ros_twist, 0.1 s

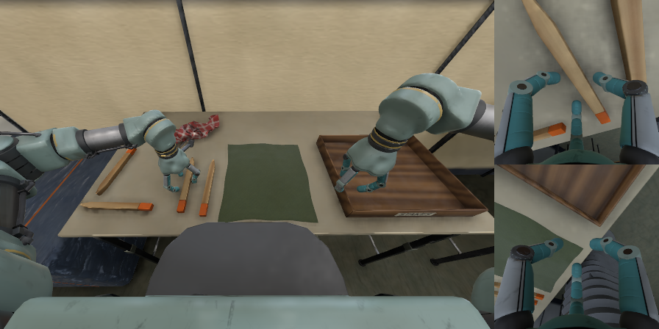R 357 -285 142, 0 0 -100, -100 0 0, 47, tips 0 -32 147, 27 16 146, -27 16 146. L 447 234 23, 0 0 -100, 4 -100 0, 58, tips 0 37 147, 32 -18 147, -32 -18 147. Base. Head 0 50. Camera 102 -1 528, 64 0 -77, 0 -100 0

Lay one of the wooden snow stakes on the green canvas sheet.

right_twist: {linear: {x: 0.000, y: 0.000, z: 0.000}, angular: {x: 0.00, y: 0.00, z: 0.00}}
right_gripper: {position: 0.048}
right_thumb: {thumb_x: 0.000, thumb_y: 0.000, thumb_z: 0.000}
right_index: {index_x: 0.000, index_y: 0.000, index_z: 0.000}
right_middle: {middle_x: 0.000, middle_y: 0.000, middle_z: 0.000}
left_twist: {linear: {x: -0.001, y: 0.001, z: -0.022}, angular: {x: 0.00, y: 0.00, z: 0.00}}
left_gripper: {position: 0.058}
left_thumb: {thumb_x: 0.000, thumb_y: 0.000, thumb_z: 0.000}
left_index: {index_x: 0.000, index_y: 0.000, index_z: 0.000}
left_middle: {middle_x: 0.000, middle_y: 0.000, middle_z: 0.000}
cmd_vel: {linear: {x: 0.000, y: 0.000}, angular: {z: 0.00}}
head: {pan: 0.00, tilt: 0.00}
